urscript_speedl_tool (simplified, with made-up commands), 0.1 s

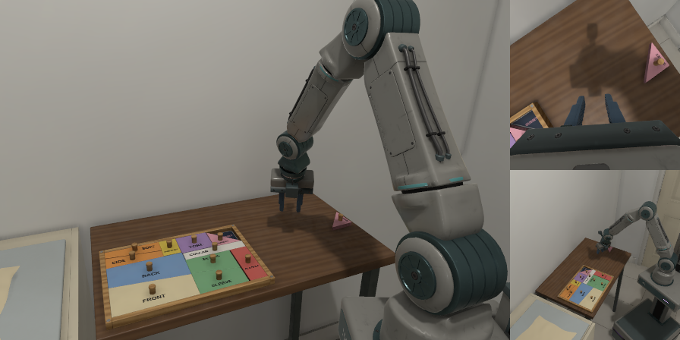R 107 469 931, 3 94 33, 100 0 -8, 36. Base. Camera 554, 1 36 93, 100 -2 0

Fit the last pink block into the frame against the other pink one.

speedl(in_tool([0.133, 0.261, 0.055, -0.15, 0.02, 0.44]), a=5)
rq_move(173)
set_base([0.000, 0.000, 0.00])
